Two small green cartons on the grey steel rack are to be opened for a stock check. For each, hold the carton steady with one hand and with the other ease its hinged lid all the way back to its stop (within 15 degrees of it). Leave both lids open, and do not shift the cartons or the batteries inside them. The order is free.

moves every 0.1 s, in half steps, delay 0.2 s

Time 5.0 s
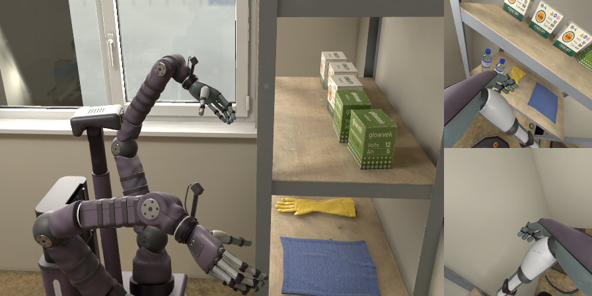C525 R513670471587547513517497401114t515476637i521609641m504609641r487610636l472611618e381684523 L490648643528555422421467448114t515524637i521391641m504391641r487390636l472389618e402688664

hold
R500498500 L500498500
R500490500e500490500 L500490500e500490500
R500480500e500480500 L502480500e500480500
R502470498e500468500 L502470498e500468500
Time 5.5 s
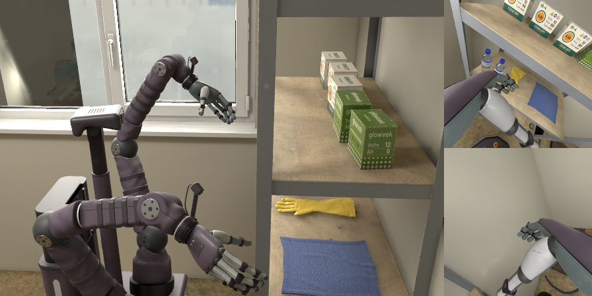C525 R513670471587547513517497401114t515476637i521609641m504609641r487610636l472611618e381684523 L490648643528555422421467448114t515524637i521391641m504391641r487390636l472389618e402687664

R502460498e500458500 L502460498e498460500
R500450498e500452500 L500450498e502450500
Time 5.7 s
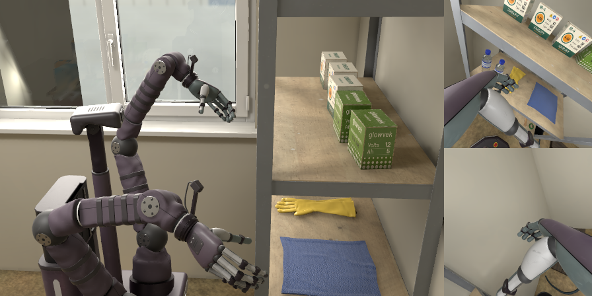C525 R513667471587547513517497401114t515476637i521609641m504609641r487610636l472611618e381681523 L490646643528555422421467448114t515524637i521391641m504391641r487390636l472389618e402685664

R500440500e502448498 L500440500e508444497
R500438500e504448496 L500438500e510444497
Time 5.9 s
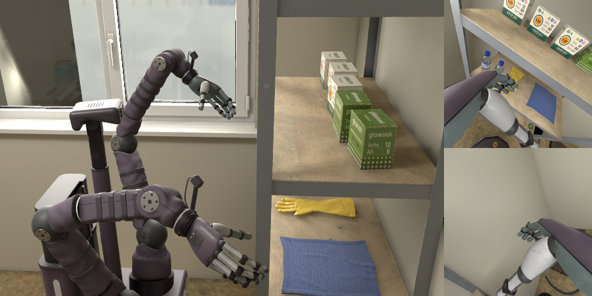C525 R513663471587547513517497401114t515476637i521609641m504609641r487610636l472611618e381677523 L490641643528555422421467448114t515524637i521391641m504391641r487390636l472389618e402681664

R502442500e502448498 L500442500e506446498
R502448500e502448500 L500446500e502448500
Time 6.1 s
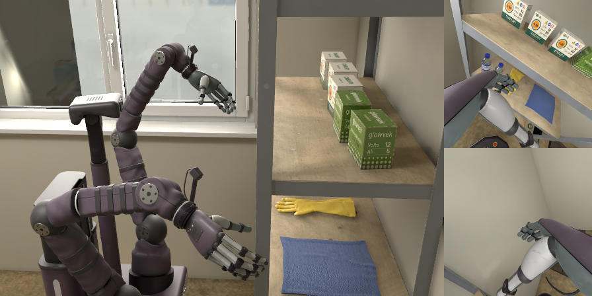C525 R513658471587547513517497401114t515476637i521609641m504609641r487610636l472611618e381672523 L490636643528555422421467448114t515524637i521391641m504391641r487390636l472389618e403676664

R500450500e500448500 L500448498e500448500
R500448500e500448500 L500446498e500448500
